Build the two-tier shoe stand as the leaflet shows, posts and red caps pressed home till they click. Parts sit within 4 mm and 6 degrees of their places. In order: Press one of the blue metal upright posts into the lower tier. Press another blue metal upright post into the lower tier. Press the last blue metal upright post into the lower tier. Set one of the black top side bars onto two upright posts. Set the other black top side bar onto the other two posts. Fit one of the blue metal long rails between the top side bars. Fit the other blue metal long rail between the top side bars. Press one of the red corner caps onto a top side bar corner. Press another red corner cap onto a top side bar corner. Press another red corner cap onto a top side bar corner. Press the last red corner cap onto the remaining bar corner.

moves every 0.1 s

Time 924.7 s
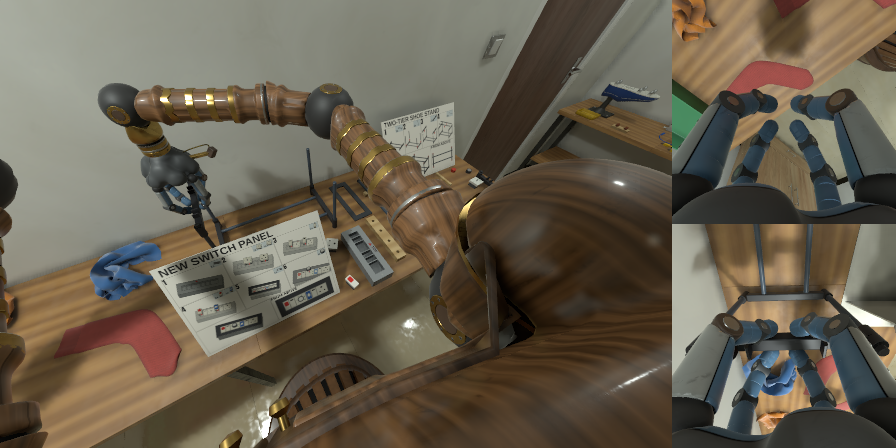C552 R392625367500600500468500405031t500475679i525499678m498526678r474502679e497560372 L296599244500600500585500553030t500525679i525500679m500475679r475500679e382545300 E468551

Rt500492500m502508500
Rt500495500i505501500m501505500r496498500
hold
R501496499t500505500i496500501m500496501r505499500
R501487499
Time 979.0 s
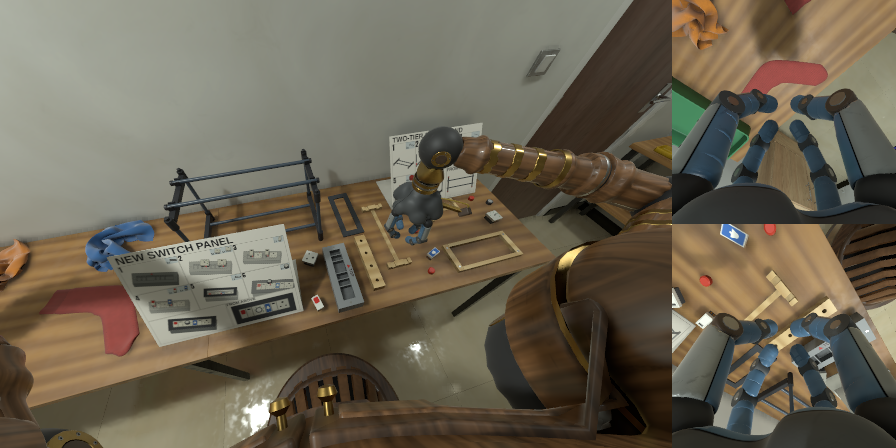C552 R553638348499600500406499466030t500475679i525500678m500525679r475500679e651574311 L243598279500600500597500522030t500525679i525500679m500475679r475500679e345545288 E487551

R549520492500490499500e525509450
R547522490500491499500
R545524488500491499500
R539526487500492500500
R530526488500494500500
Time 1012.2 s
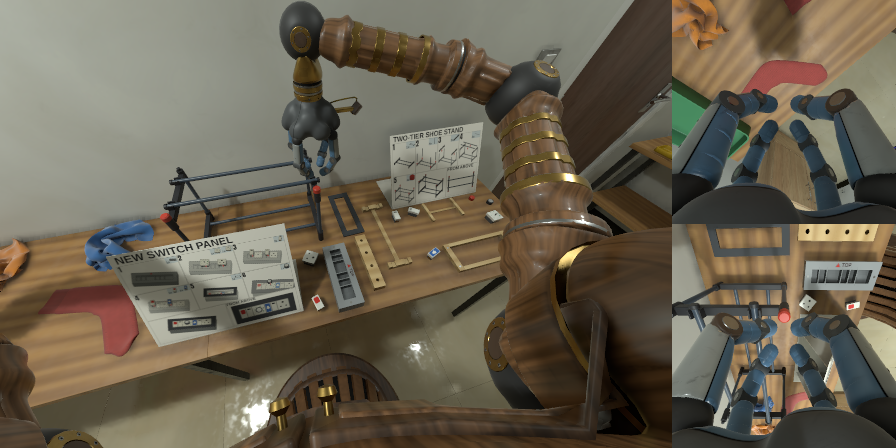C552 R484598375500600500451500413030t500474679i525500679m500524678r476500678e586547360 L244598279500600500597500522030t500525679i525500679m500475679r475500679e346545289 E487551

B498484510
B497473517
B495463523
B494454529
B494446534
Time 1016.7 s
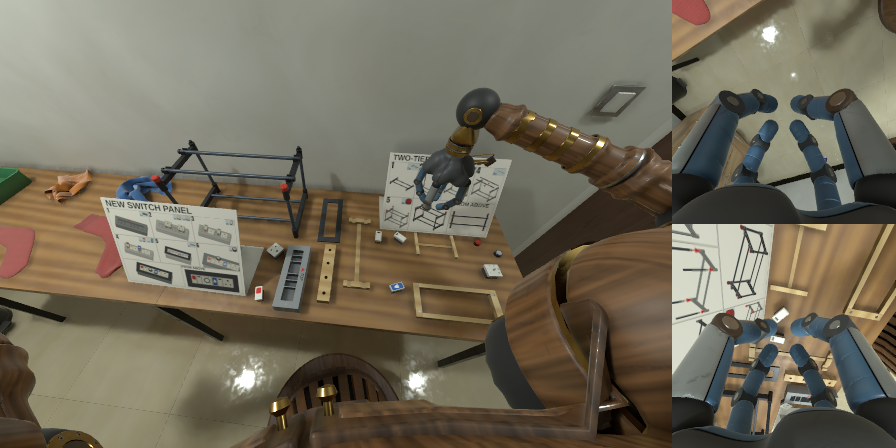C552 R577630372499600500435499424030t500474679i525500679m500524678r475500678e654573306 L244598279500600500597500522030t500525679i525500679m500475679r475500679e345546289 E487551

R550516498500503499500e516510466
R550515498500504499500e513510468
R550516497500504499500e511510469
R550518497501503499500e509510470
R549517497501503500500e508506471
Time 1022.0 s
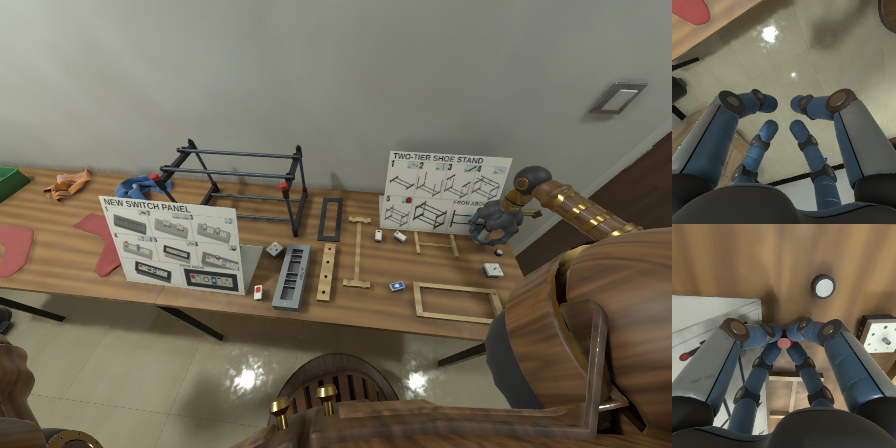C552 R635675370500600500425500433016t500483678i518500678m500519678r482499678e662597269 L243597280500600500597500522030t500525679i525500679m500475679r475500679e345545289 E487551

R480469505e502485513
R471468507e500484521
R463470509e498487526
R458473512e496490530
R456475513
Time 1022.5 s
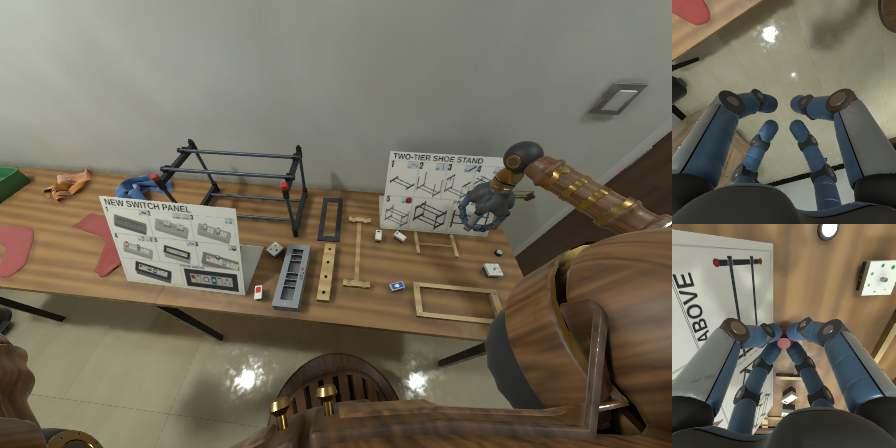C552 R618659375500600500425501433016t500483678i518500678m500519678r482499678e661590280 L243598280500600500597500522030t500525679i525500679m500475679r475500679e345546289 E487551

R455476513
R455478513500501501500
R454479514
R454479515e485488542
R454480515
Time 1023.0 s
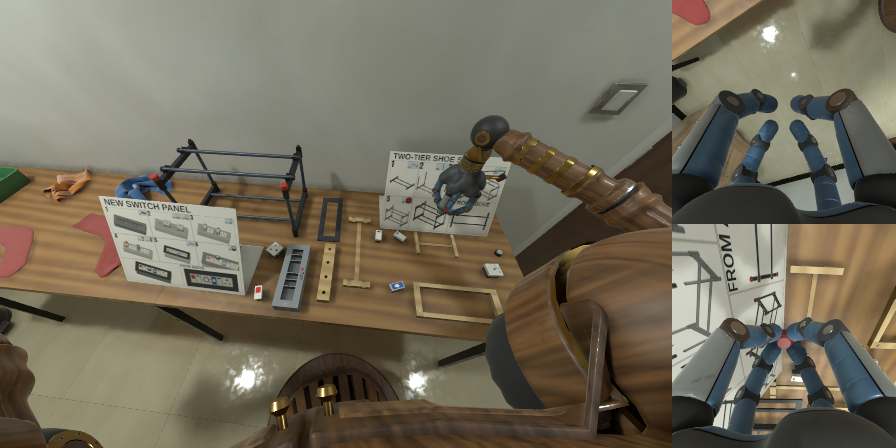C552 R593646383500600500425500434016t500483678i518500678m500519678r482499678e656585300 L243597279500600500597500522030t500525679i525500679m500475679r475500679e345546289 E487551

R455480515
R455480514
R455480515500501500500i480499488r521501488
R454481515e472488542
R454481515e471486540
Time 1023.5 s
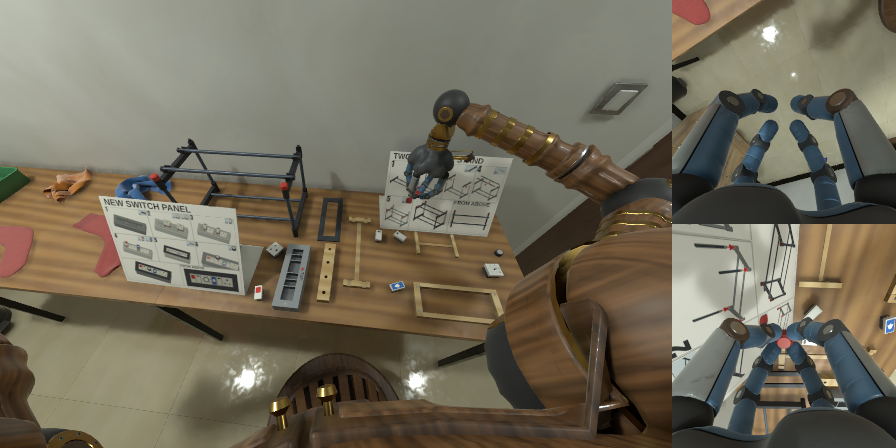C552 R567636392501600500424500435016t500483678i518500678m500519678r482500678e644579322 L244598279500600500597500522030t500525679i525500679m500475679r475500679e345546289 E487551

R455480515e468487539
R455481515500500501500e466490537
R455481516e465488535
R455481516e464487533
R455481516e461487532
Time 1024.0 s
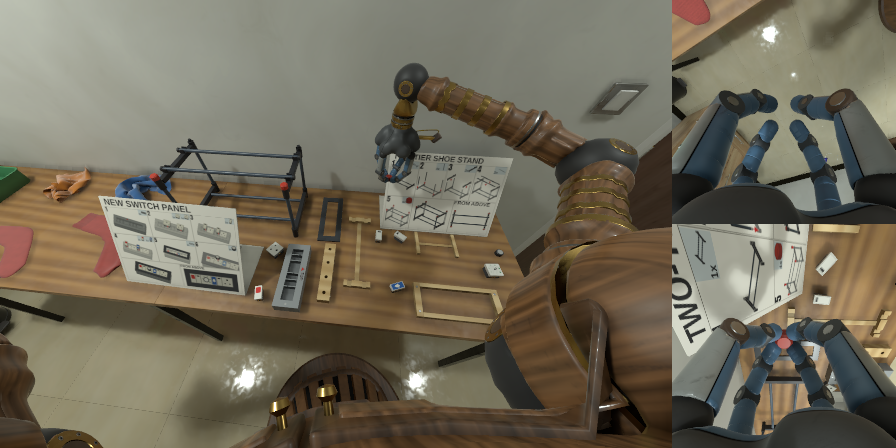C552 R542625401500600499424500435016t500483678i518500678m500519678r482500678e626571341 L244597279500600500597500522030t500525679i525500679m500475679r475500679e346545289 E487551

R455481517e459488530
R455482518501501501500e458489528
R456483518e456488526 Le500499500
R456483518e455488523
R455482518e453488521
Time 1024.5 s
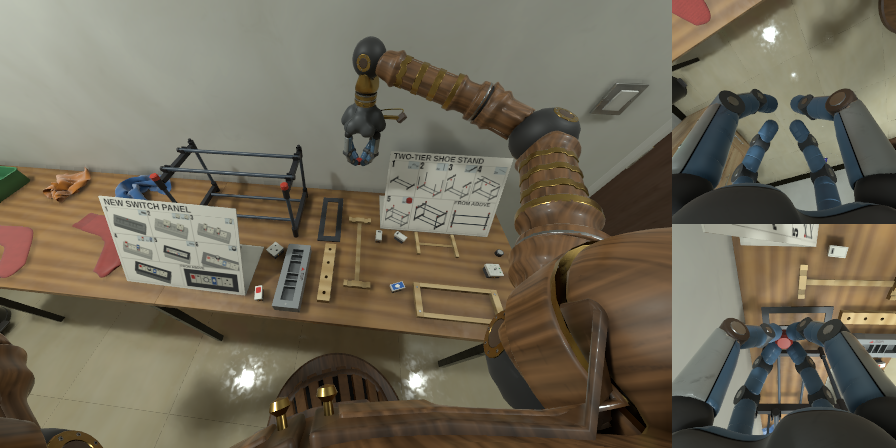C552 R516615411500600499423500436016t500483678i518500678m500519678r482500678e603563356 L244597279500600500597500522030t500525679i525500679m500475679r475500679e346545288 E487551

R455482518e451487519
R455483518
R456484518501501500500
R455485518
R455486519e442488509
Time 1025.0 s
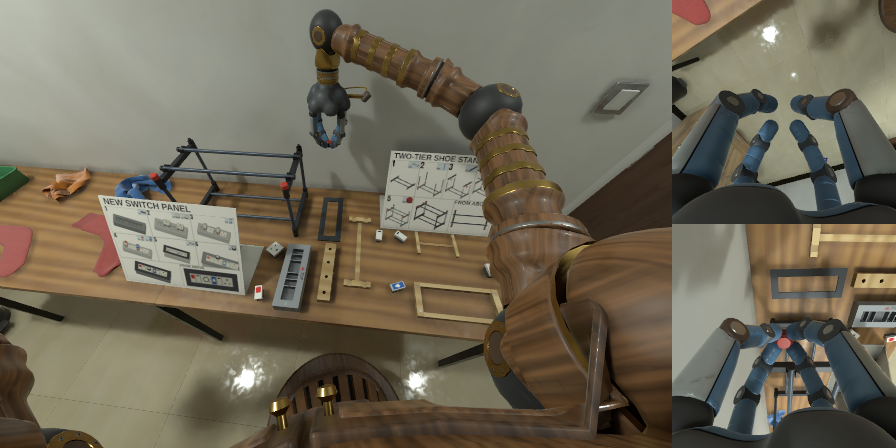C552 R491606422500600499423500436016t500483678i518500678m500519678r482500678e575557364 L244597279500600500597500522030t500525679i525500679m500475679r475500679e346545289 E487551

R455488519e440488506
R456490519e440492502
R461498517e442497500
R469506514e451500498
R481513510
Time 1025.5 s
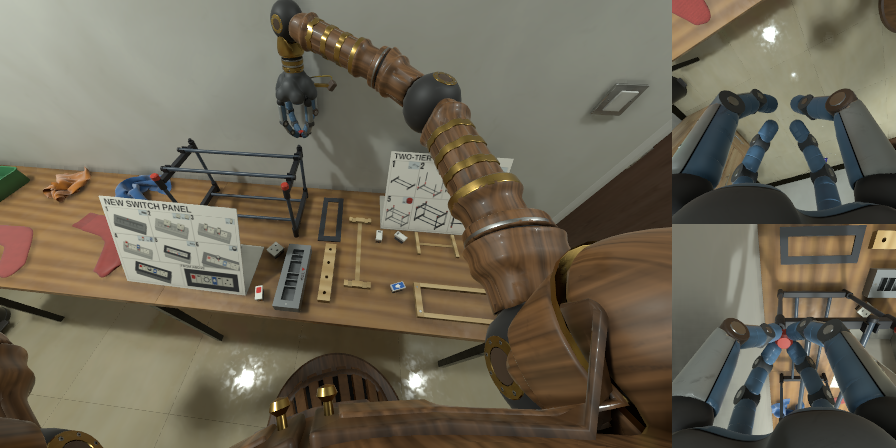C552 R468604432500600499423499436016t500483678i518500678m500519678r482500678e546553365 L244598279500600500597500522030t500525679i525500679m500475679r475500679e347545289 E487551

R492515506
R500514503
R503510501
R503506500
hold
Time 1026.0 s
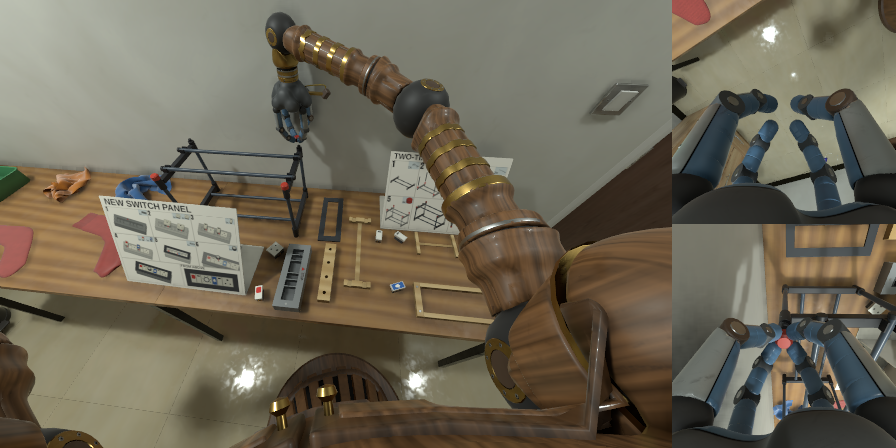C552 R464610434500600501423501436016t500483678i518500678m500519678r482500678e543556365 L244597279500600500597500522030t500525679i525500679m500475679r475500679e347545289 E487551

R503501500
hold
hold
R505502499498500500500
R506504498497500500500
R505505499
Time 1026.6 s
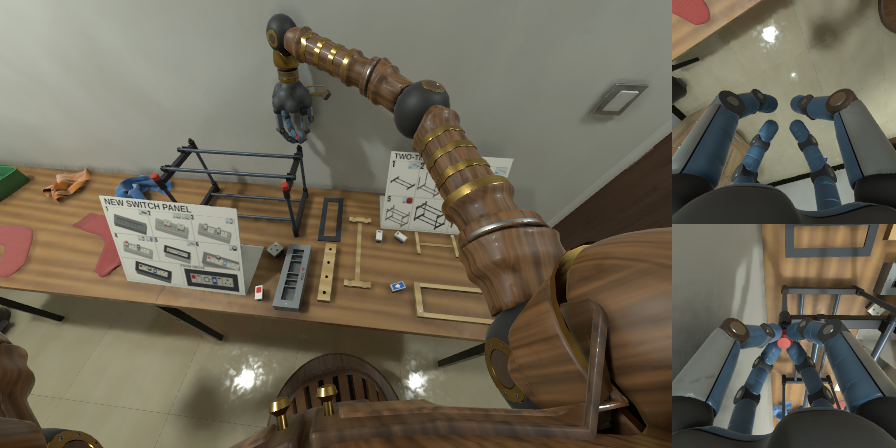C552 R465610433500600500423500436016t500483678i518500678m500519678r482500678e544556365 L244598279500600500597500522030t500525679i525500679m500475679r475500679e347545289 E487551

R504505500
R504506500
R504507500
R503506500
R503506500
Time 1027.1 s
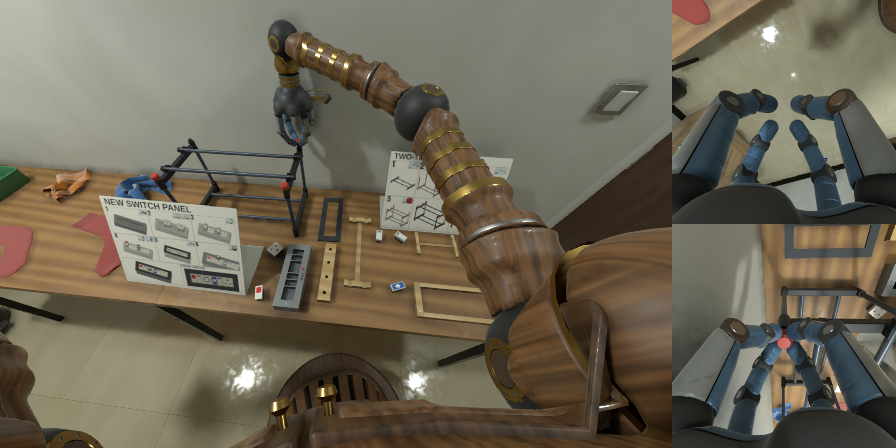C552 R465613434500600500423500436016t500483678i518500678m500519678r482500678e544558366 L244598279500600500597500522030t500525679i525500679m500475679r475500679e347545289 E487551

R504506499
R504507499
R503506500
R503506500
R503506500
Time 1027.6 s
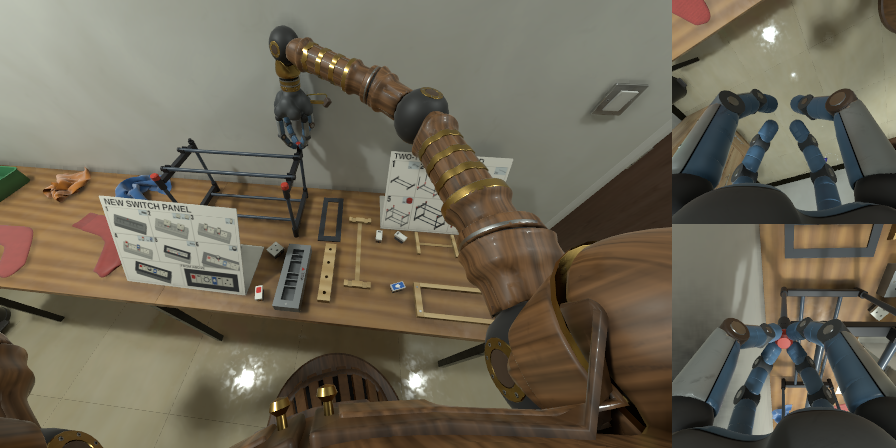C552 R465616433500600500423500436016t500483678i518500678m500519678r482500678e545560366 L244598279500600500597500522030t500525679i525500679m500475679r475500679e347545289 E487551

R504506500
R504508499
R503510500498501500500
R502500500500500500500i480501488m501479487r521501487
R503499499499500500500i479500488m500479488r521500488
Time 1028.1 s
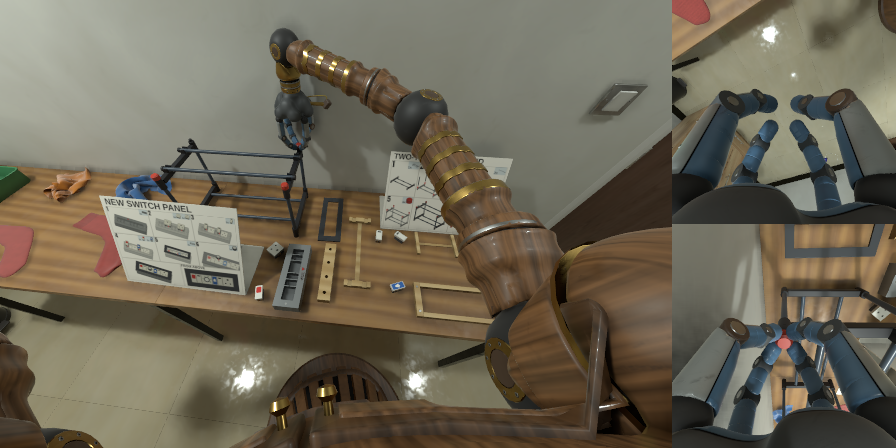C552 R465616434500600501423501436016t500483678i518500678m500519678r482500678e545560366 L244598279500600500597500522030t500525679i525500679m500475679r475500679e347545289 E487551

hold
hold
hold
hold
R503499499498501500500
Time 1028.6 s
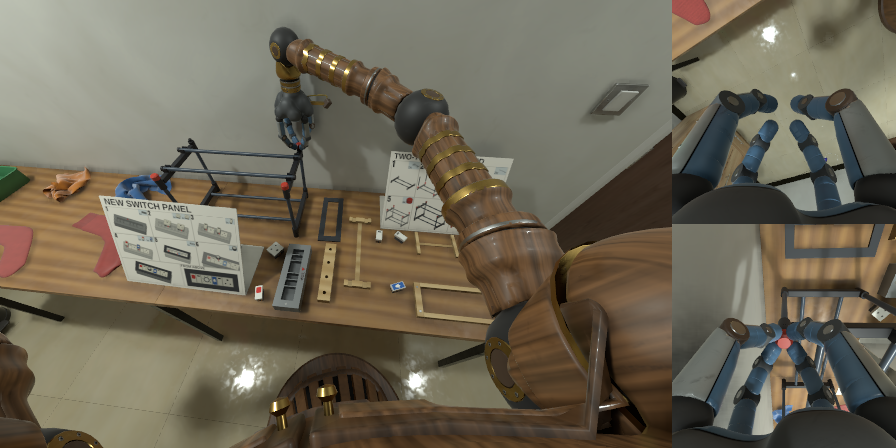C552 R465616433500600501423500436016t500483678i518500678m500519678r482500678e545560366 L244598279500600500597500522030t500525679i525500679m500475679r475500679e347545289 E487551

R503498500
R503497500
R503496500
hold
hold
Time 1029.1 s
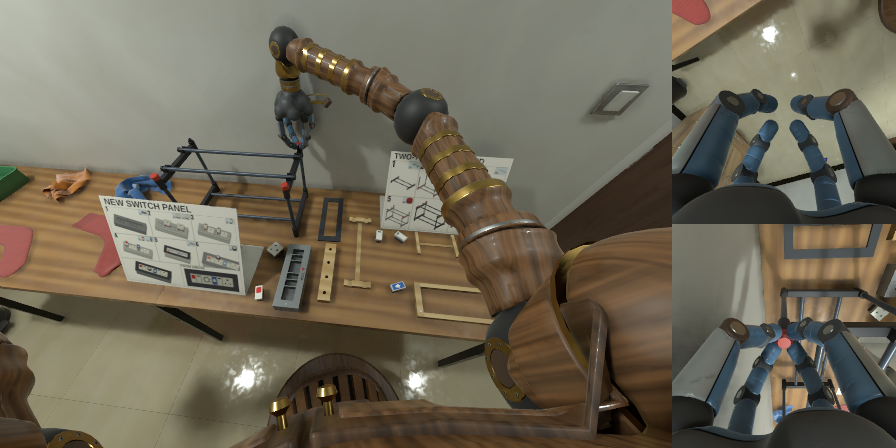C552 R465616433500600500423500437016t500483678i518500678m500519678r482500678e544560366 L244598279500600500597500522030t500525679i525500679m500475679r475500679e347545289 E487551

hold
R503498500
R503499500t500511494i483500490m500484491r516501491
Rt500504498i494500497m500494497r505500497
Rt500499500i501500500m500501500r499500500
Rt500499500i501500500m500501500r499500500
Rt500498500i502500500m500501500r499500500
Rt500498499i502500499m500502499r498500499
Rt500495499i505500499m500504499r496500499
Rt500496500i504500500m500504500r495500500
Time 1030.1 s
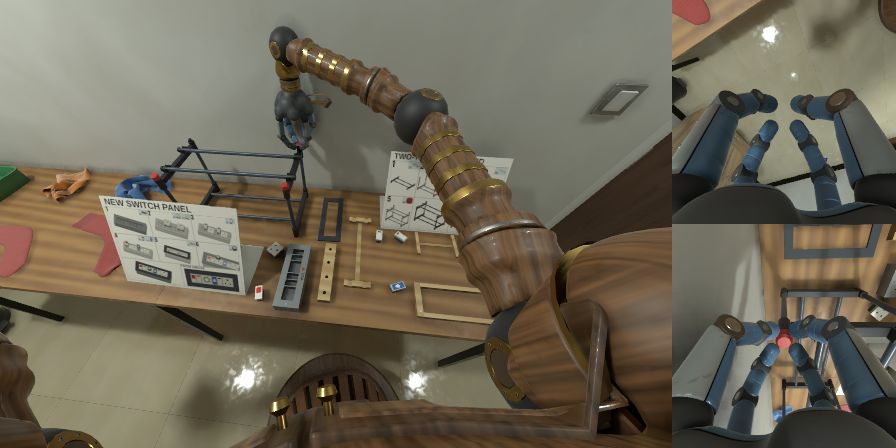C552 R465616433501600500423500436026t500477678i523500678m500523678r477500678e544560366 L244598279500600500597500522030t500525679i525500679m500475679r475500679e347545289 E487551

Rt500497501r497500501
Ri502500501
R503497500499500501500t500502500i498500500m500498500r501500500
R503488500t500502499i498500499m500497499r502500499
R507477498499501502500t500506497i490500496m500490496r509500496
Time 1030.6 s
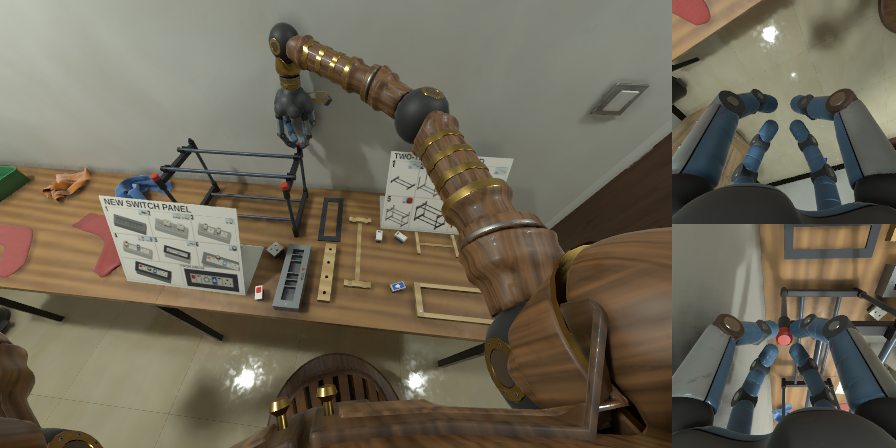C552 R465613433500600500423500436026t500478678i523500678m500523678r476500678e545559366 L244598279500600500597500522030t500525679i525500679m500475679r475500679e347545289 E487551

R519472492499503503500t500499500i500499500m499500500r501500500
R534475485498505502500t500504498i494500497m500494497r506500497e534493501
R546484481498506502500t500508496i489500494m500489494r511500494e548498500
R551491480499507502500t500513493i482500490m500482490r517500490e553503498
R553497481499508502500i487500493m500487493r513500493e555507494
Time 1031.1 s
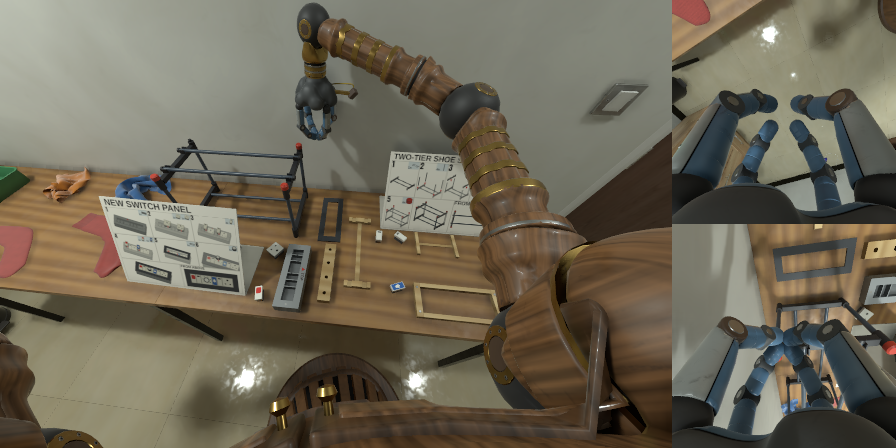C552 R486604425496600500417497445004t500487673i510499672m500511672r489499672e568557365 L244597279500600500597500522030t500525679i525500679m500475679r475500679e346545289 E487551

R553500482498508502500t500492505i510501506m500510506r490500506e551508492
R554502483498508501500t500493504i508501505m500508505r491501505e549507489
R554503484498508501500t500493505i510501506m500510506r490501506e551497484
R554504484498508502500t500497502m500505503e549494482
R555504484499509502500e546500481
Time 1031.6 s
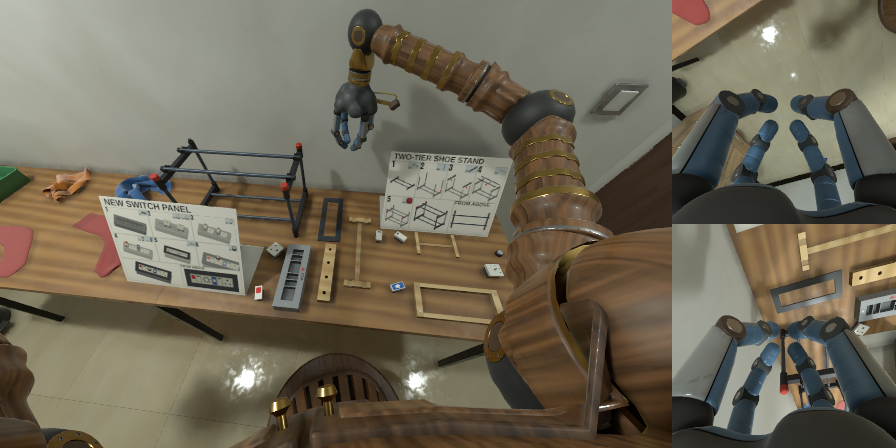C552 R514606416493600500409494459022t500479679i521500679m500521679r479500678e599557357 L244598279500600500597500522030t500525679i525500679m500475679r475500679e346545288 E487551

R555505484499509501500e544507479
R554505484498508501500e542509477
R553505484498508502500e541510475
R553505485498508501500e539510473
R554505485499508501500e535509473
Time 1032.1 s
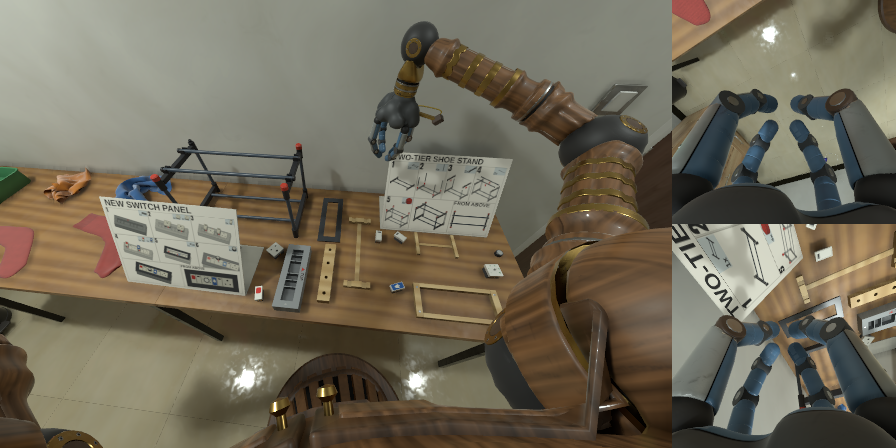C552 R542609408490600500404491474023t500479679i521500679m500521679r478500679e624562342 L244598279500600500597500522030t500525679i525500679m500475679r475500679e346545289 E487551

R553506485499508501500e534510471
R553505485498508501500e532509470
R553506486498509501500e529510470
R553507486498509501500e528509469
R553507486499508501500e526509467
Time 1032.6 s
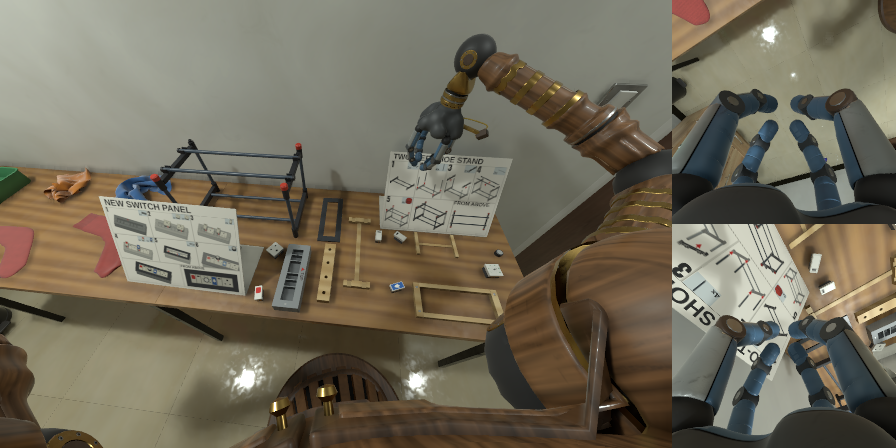C552 R571613401488599500401488490023t500479679i521500679m500521679r478500679e643567324 L244598279500600500597500522030t500525679i525500679m500475679r475500679e345545289 E487551

R553506487499508501500e523509468
R553507487498508502500e520509469
R553508487498508502500e517508471
R553508488499509501500e516508470
R552509488499509501500e514506472
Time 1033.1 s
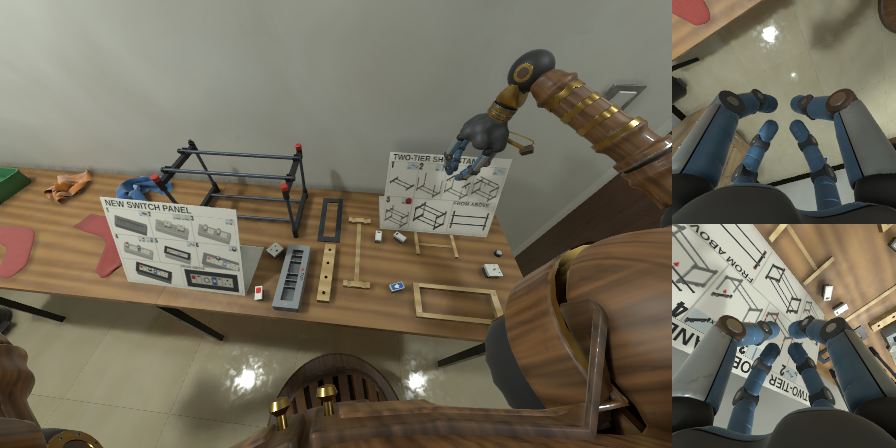C552 R600618394484599500402484507023t500479679i521500679m500521679r478500679e655573304 L244598279500600500597500522030t500525679i525500679m500475679r475500679e345545289 E487551

R552508488499508501500e512504474
R552507488498508501500
R552508488498509501500
R553509489499509501500e507506479
R553510489499508500500e506503481
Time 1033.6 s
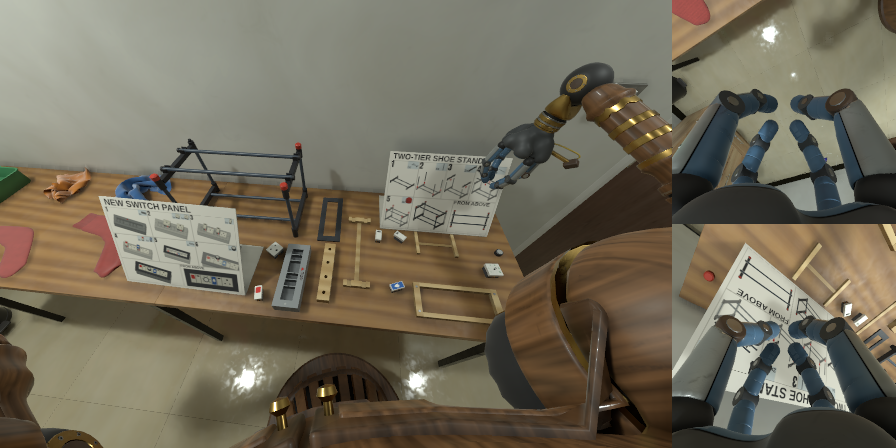C552 R628622388481598500404481523023t500479679i521500679m500521679r478500679e661576289 L243597279500600500597500522030t500525679i525500679m500475679r475500679e345545289 E487551

R552510490498508500500e504502486
R552511493498509501500e503502488
R551513496499509501500e502501493
R551515499499509501500
R550517503498509500500
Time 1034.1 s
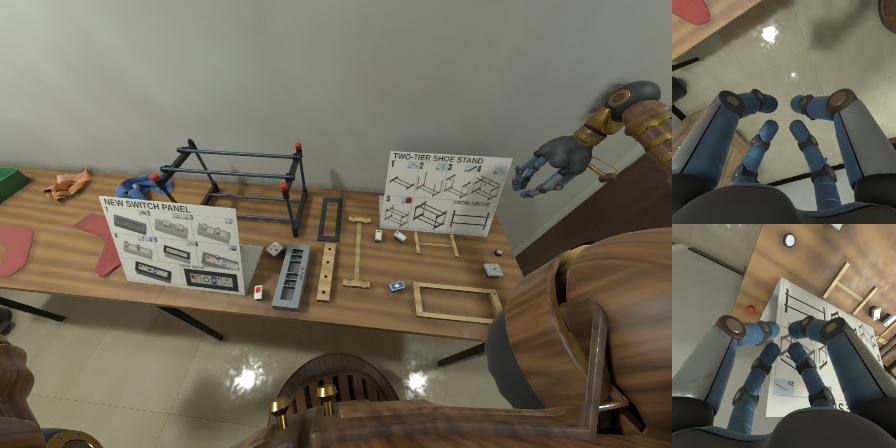C552 R657629386478597500410479539023t500479679i521500679m500521679r478500679e662578283 L243597280500600500597500522030t500525679i525500679m500475679r475500679e345545289 E487551

R548520507498509500500
R544525512498509500500e493503521
R537530518499509500500e491502528
R521535524499509500500
R504538527499508500500
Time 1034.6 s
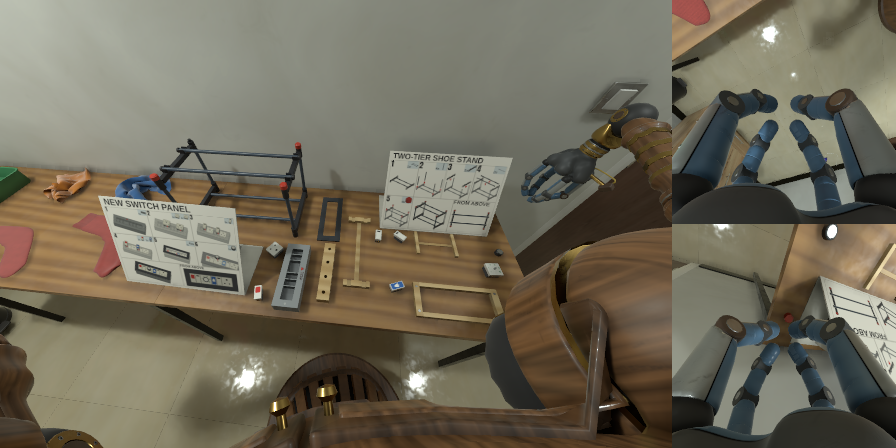C552 R675646395474597500419478555023t500478679i521500679m500521679r478500679e658581295 L243597280500600500597500522030t500525679i525500679m500475679r475500679e345545289 E487551

R490536523499506500500
R482529516
R481522507501501499500
R485517502501501500500
R492512499501501501500
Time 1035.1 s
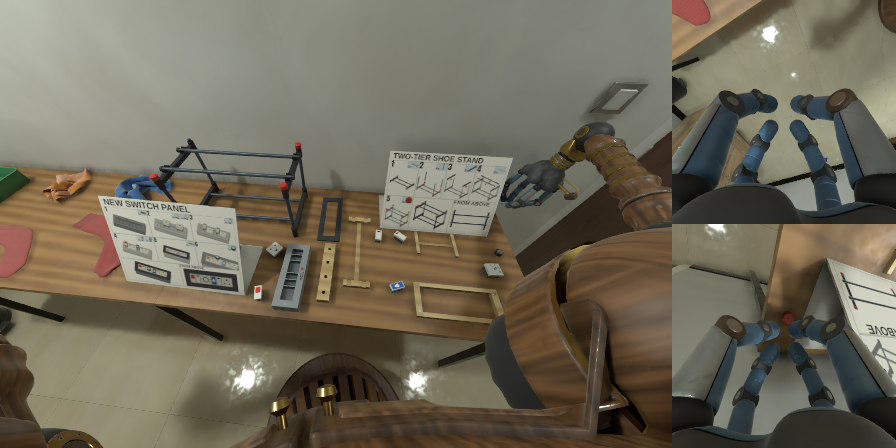C552 R668660401474596501422478558023t500478679i521500679m500521679r478500679e654590302 L243597279500600500597500522030t500525679i525500679m500475679r475500679e345545289 E487551

R497508500501500502500e498501504
R499504500e498499505
hold
hold
R500499498
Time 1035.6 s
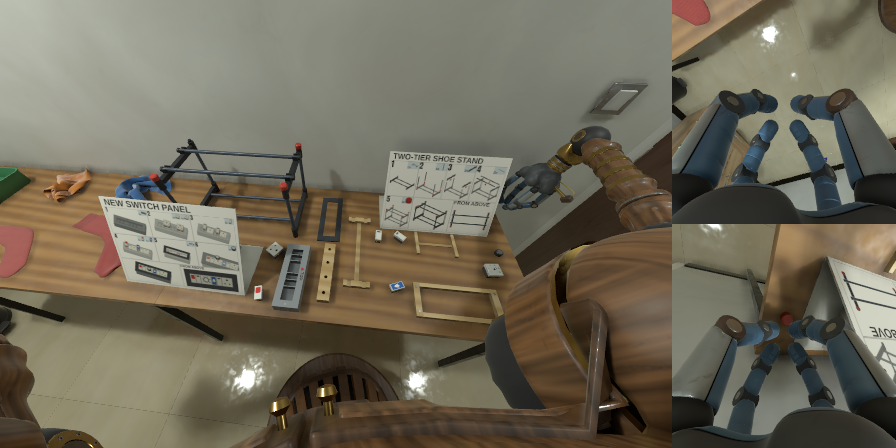C552 R667662401472596501422477558023t500478679i521500679m500521679r478500679e653591302 L243597279500600500597500522030t500525679i525500679m500475679r475500679e345545289 E487551

R499500499
R494504501
R488509503
R484517503
R484523503
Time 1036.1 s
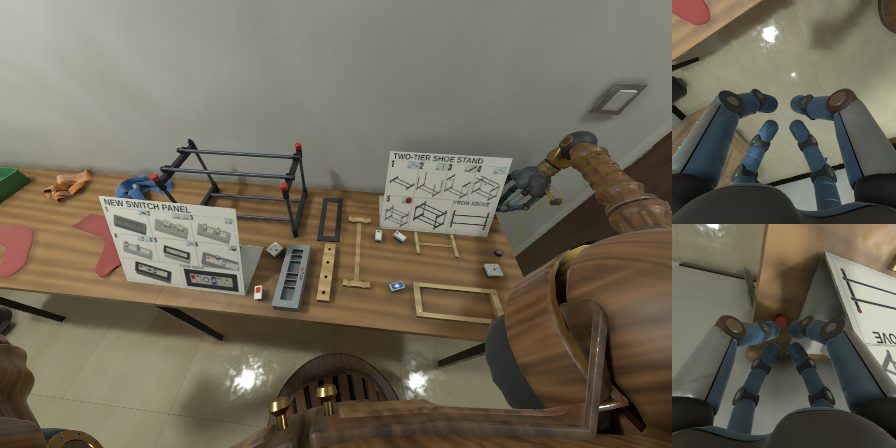C552 R662668403472596501422477558023t500478679i521500679m500521679r478500679e652594302 L243597279500600500597500522030t500525679i525500679m500475679r475500679e345545289 E487551

R489525502
R496522500
R499517499
R500511499
R500506499
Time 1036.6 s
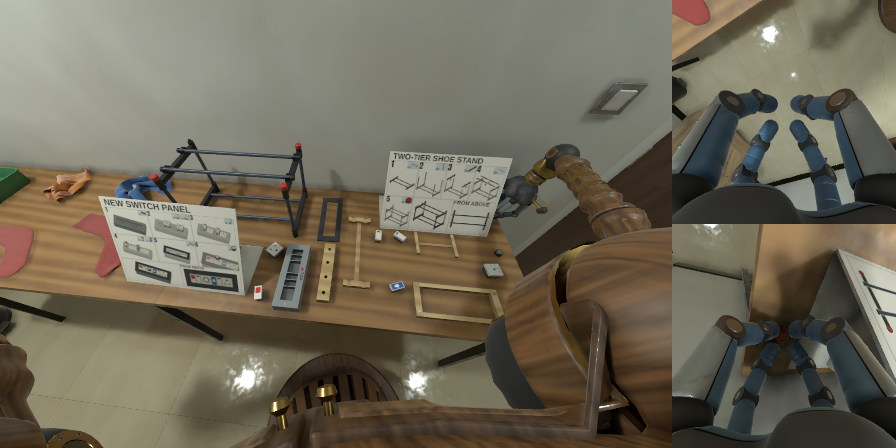C552 R660678403472596501422477558023t500478679i521500679m500521679r478500679e650600303 L243597279500600500597500522030t500525679i525500679m500475679r475500679e345545289 E487551

R500504499e499499503
hold
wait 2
R500499499
R501499499
R505499499
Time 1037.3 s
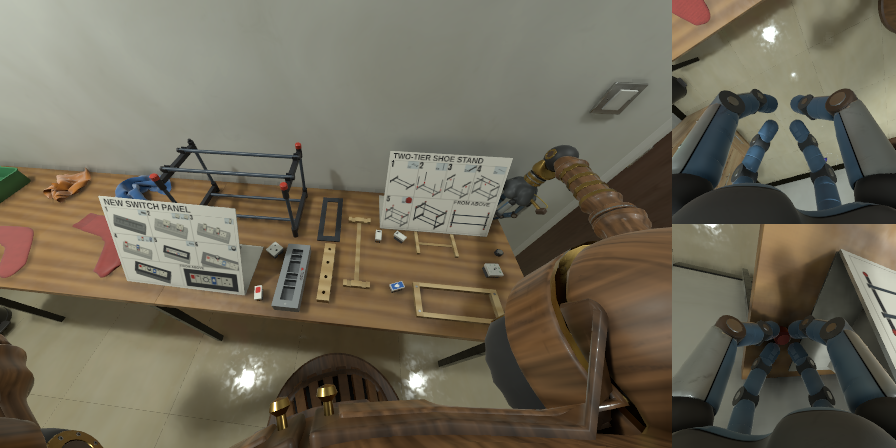C552 R660678403472596501422477558023t500478679i521500679m500521679r478500679e650600303 L243597279500600500597500522030t500525679i525500679m500475679r475500679e345545289 E487551

R509499499
R510499498
R508499498
R506499499
R504499499t500497500i503500500m500503500r498500500
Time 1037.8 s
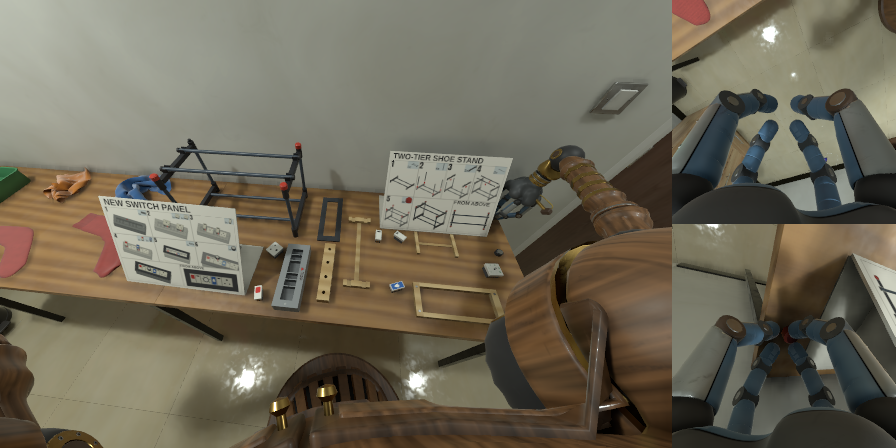C552 R665678403472596501422476558023t500478679i521500679m500521679r478500679e650599304 L243597279500600500597500522030t500525679i525500679m500475679r475500679e345545289 E487551

Rt500496500i504500500m500504500r497500500
Rr497500500
hold
hold
hold
R500490499i499500500m500499500r501500500
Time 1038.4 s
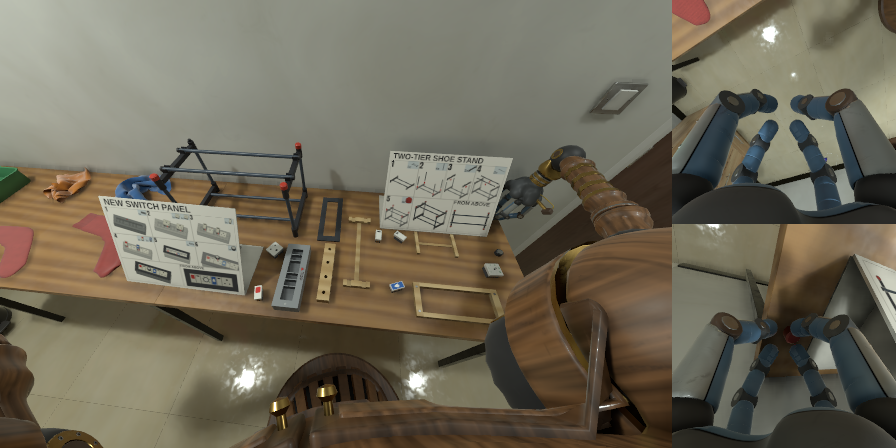C552 R665678403472596501422477558031t500475679i525500679m500525679r475500679e650599304 L243597279500600500597500522030t500525679i525500679m500475679r475500679e345545289 E487551

R501480499t500504498i493500497m500493497r506500497
R504473499t500502500i497500500m500498500r502500500
R506472500t500502499i496500498m500496498r503500498e502483503
R507476499t500507497i490500495m500490495r510500495
R507482498t500499500i500499500m500501500r499500500
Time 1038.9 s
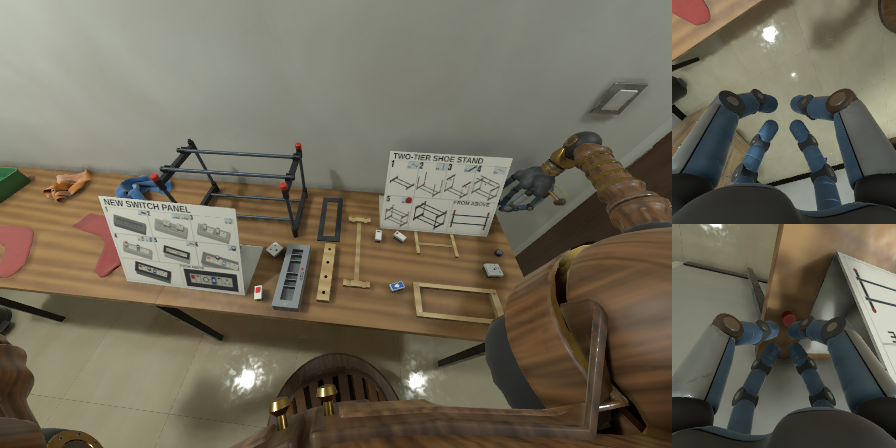C552 R668666403472596502422477558020t500479677i518500676m500519676r481500676e652592304 L243597279500600500597500522030t500525679i525500679m500475679r475500679e345545289 E487551

R505488498t500503499i495500498m500495498r505500499
R503491499t500507497i490500495m500490495r510500496
Rt500512494i484500491m500484491r516500491
Rt500496503i508500504m500508504r493500504
Rm500511506
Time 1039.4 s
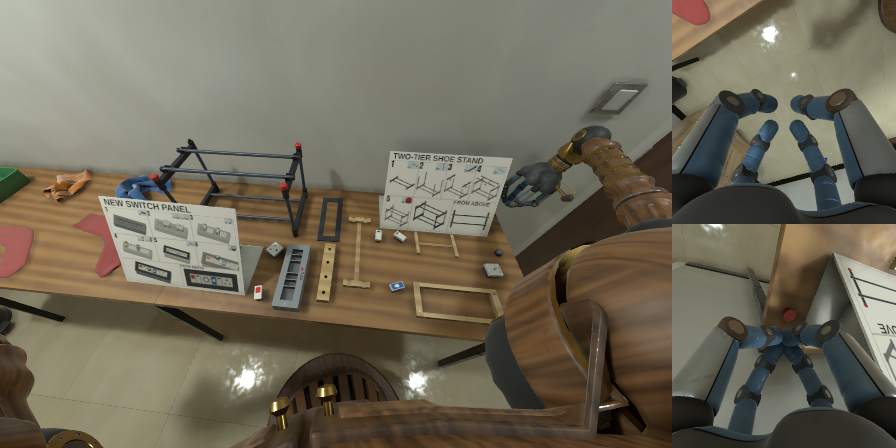C552 R669662403472596501422477558007t500485675i511499673m500512673r488499673e652590304 L243597279500600500597500522030t500525679i525500679m500475679r475500679e345545289 E487551

hold
R499500499
R494503499i502500501
R487508498
R483517498501500500500
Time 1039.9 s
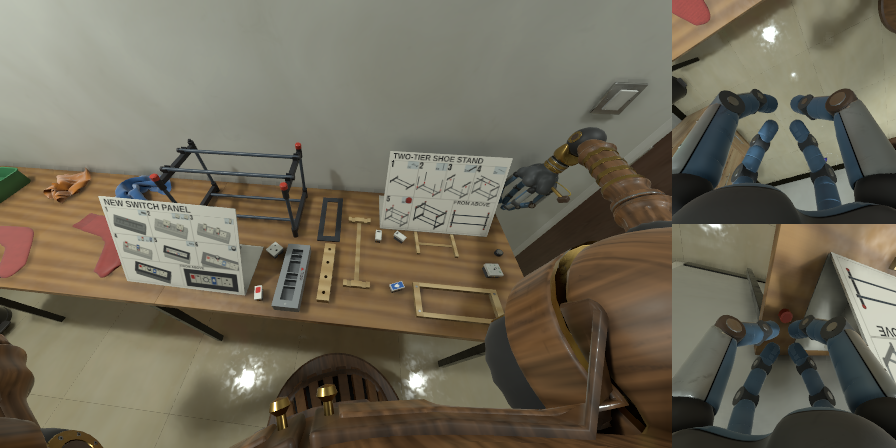C552 R666664403472596501422477558024t500478679i521500678m500522679r479500679e652592303 L243597279500600500597500522030t500525679i525500679m500475679r475500679e345545289 E487551

R483523499
R489524499
R496521499e496508503
R499516499
R500511499
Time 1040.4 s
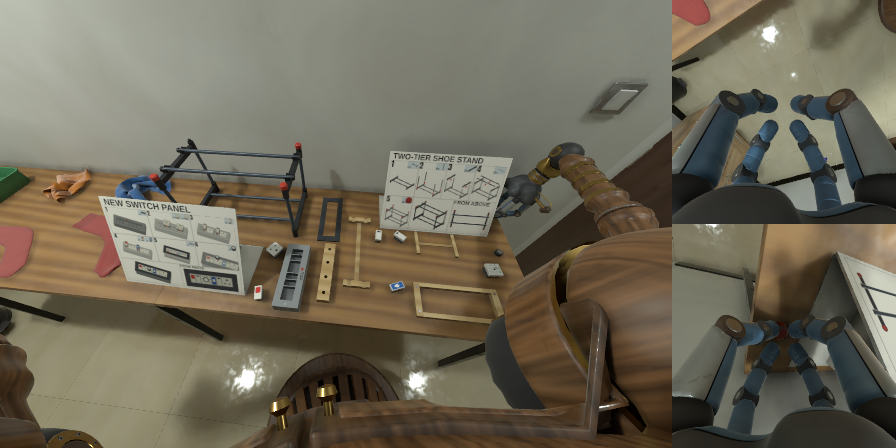C552 R661676403472596502422476558024t500478679i522500679m500522679r479500679e651599302 L243597279500600500597500522030t500525679i525500679m500475679r475500679e345545289 E487551

R500507499
R500503499
hold
R500500499
hold
hold
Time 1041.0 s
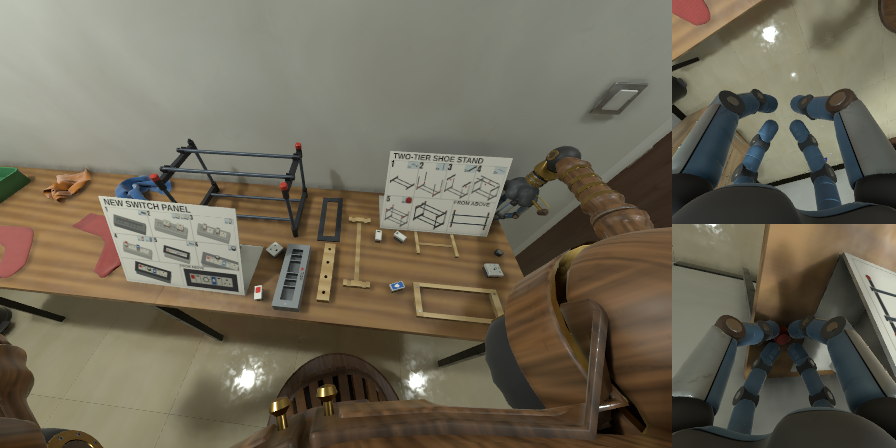C552 R661679403472596502422476558024t500478679i522500679m500522679r479500679e650600302 L243597279500600500597500522030t500525679i525500679m500475679r475500679e345545289 E487551

R505499498
R510498498
R510498498
R508499499
R506499499500500499500
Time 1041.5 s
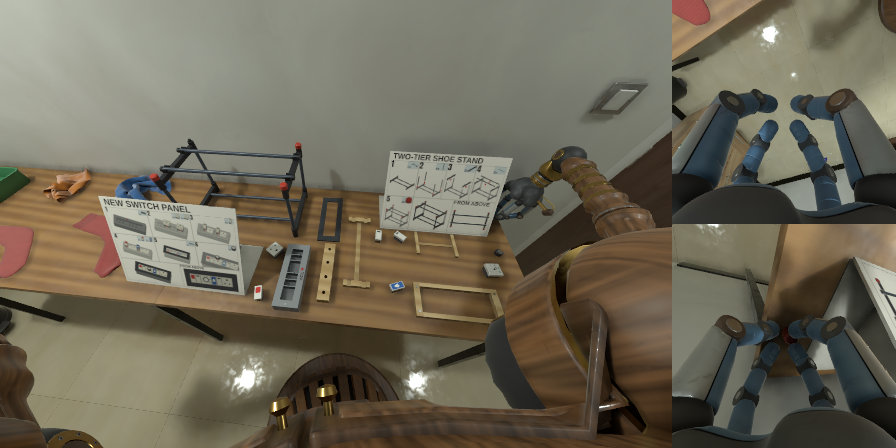C552 R666678403472596502422476558024t500478679i522500679m500522679r479500679e650599303 L243597279500600500597500522030t500525679i525500679m500475679r475500679e345545289 E487551

R504499499t500497500i503500500m500503500r497500500
Ri504500500r496500500
Rm500503500
Rt500499500
hold
hold
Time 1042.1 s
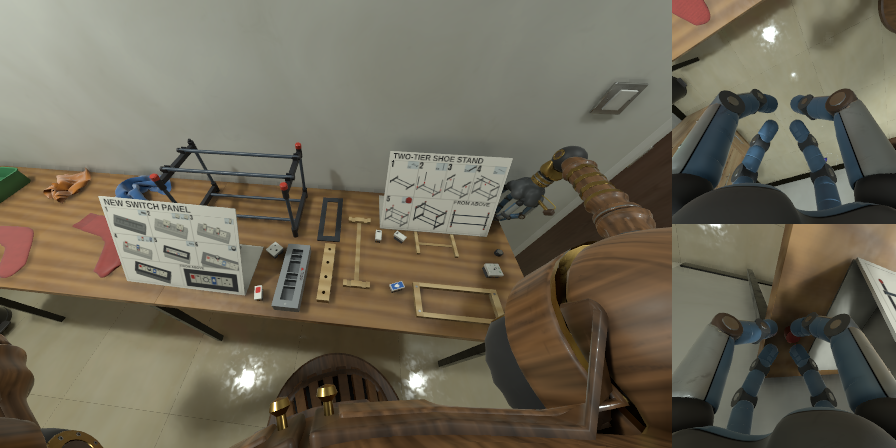C552 R666678402473596502422477558030t500475679i525500679m500525679r475500679e650599303 L243597279500600500597500522030t500525679i525500679m500475679r475500679e345545289 E487551

R500490499t500501500r501500500
R501480499t500505498i494500497m500494497r506500497
R504473499t500502500i498500500m500498500r502500500
R506472499t500502499i497500499m500497499r503500499e502485503
R507476499t500506497i491500496m500491496r509500496e502484504
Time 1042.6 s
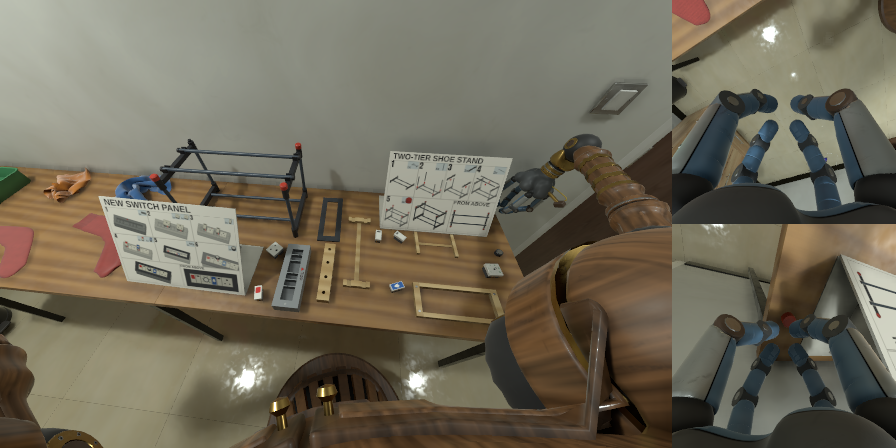C552 R668667403473596502422477558024t500478678i522500678m500522678r478500678e652594303 L243597279500600500597500522030t500525679i525500679m500475679r475500679e345545289 E487551

R507482498t500499501i501500501m500501501r499500501
R505488498t500503499i496500498m500495498r505500498
R503491499t500497502i504500503m500504503r496500503
Rt500502499i498500499m500498499r502500499
Rt500506497i491500496m500491496r509500496
